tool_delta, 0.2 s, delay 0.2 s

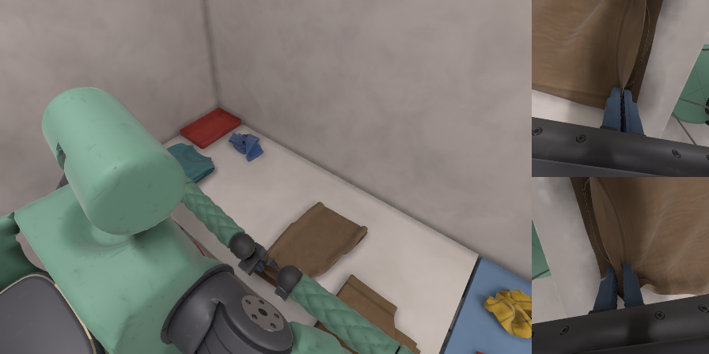R 81 1099 452, 2 96 29, 58 -25 77, 10. L -24 1098 526, 28 96 7, -59 23 -77, 3. Base. Camera 1124, 0 73 68, 100 0 0

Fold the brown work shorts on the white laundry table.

R504496497498500501496 L497505496501500501498 B500500500
